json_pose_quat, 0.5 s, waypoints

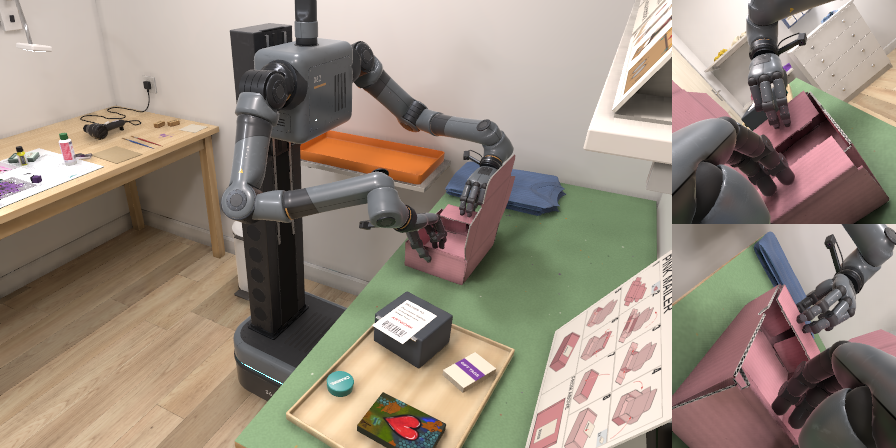R 535 -155 66, 43 17 -88, 5 98 21, 37, tips 17 20 124, 26 74 125, 6 73 125, -13 40 66. L 544 94 73, 2 -36 -93, -2 93 -36, 52, tips 17 -12 124, 27 -80 125, 6 -82 124, -13 -40 67. Base. Camera 904 -1203 741, -47 74 -49, 85 53 1
{"right": {"position": [0.535, -0.155, 0.066], "rotation": [0.219, 0.050, 0.969, 0.099], "gripper": 0.037, "thumb": [0.017, 0.020, 0.124], "index": [0.026, 0.074, 0.125], "middle": [0.006, 0.073, 0.125], "ring": [-0.013, 0.040, 0.066]}, "left": {"position": [0.544, 0.094, 0.073], "rotation": [0.008, -0.011, 0.983, -0.182], "gripper": 0.052, "thumb": [0.017, -0.012, 0.124], "index": [0.027, -0.080, 0.125], "middle": [0.006, -0.082, 0.124], "ring": [-0.013, -0.040, 0.067]}, "base": [0.000, 0.000, 0.000]}

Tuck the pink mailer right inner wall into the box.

{"right": {"position": [0.536, -0.156, 0.057], "rotation": [0.218, 0.050, 0.970, 0.097], "index": [0.025, 0.073, 0.125], "middle": [0.006, 0.073, 0.124]}, "left": {"position": [0.543, 0.096, 0.064], "rotation": [0.002, -0.008, 0.985, -0.173], "gripper": 0.034, "thumb": [0.017, -0.015, 0.124], "index": [0.027, -0.076, 0.124], "middle": [0.006, -0.073, 0.125], "ring": [-0.013, -0.040, 0.066]}}
